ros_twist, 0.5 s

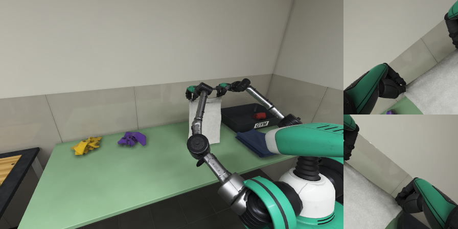R 771 -80 385, 46 4 -89, 88 7 46, 0, tips 14 46 122, 21 49 125, 3 52 126, -13 47 121, -28 49 109. L 770 125 389, 46 -4 -89, -88 6 -47, 0, tips 14 -39 125, 21 -53 126, 2 -51 125, -13 -47 122, -28 -49 109. Base. Camera -138 605 774, 84 -30 -45, -34 -94 1

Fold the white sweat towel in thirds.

right_twist: {linear: {x: 0.038, y: 0.001, z: 0.061}, angular: {x: 0.01, y: -0.08, z: -0.01}}
right_gripper: {position: 0.000}
right_thumb: {thumb_x: 0.000, thumb_y: 0.000, thumb_z: 0.000}
right_index: {index_x: 0.000, index_y: 0.000, index_z: 0.000}
right_middle: {middle_x: 0.000, middle_y: 0.000, middle_z: 0.000}
right_ring: {ring_x: 0.000, ring_y: 0.000, ring_z: 0.000}
right_little: {little_x: 0.000, little_y: 0.000, little_z: 0.000}
left_twist: {linear: {x: 0.037, y: 0.000, z: 0.059}, angular: {x: 0.00, y: -0.08, z: 0.01}}
left_gripper: {position: 0.000}
left_thumb: {thumb_x: 0.000, thumb_y: 0.000, thumb_z: 0.000}
left_index: {index_x: 0.000, index_y: 0.000, index_z: 0.000}
left_middle: {middle_x: 0.000, middle_y: 0.000, middle_z: 0.000}
left_ring: {ring_x: 0.000, ring_y: 0.000, ring_z: 0.000}
left_little: {little_x: 0.000, little_y: 0.000, little_z: 0.000}
cmd_vel: {linear: {x: 0.000, y: 0.000}, angular: {z: 0.000}}
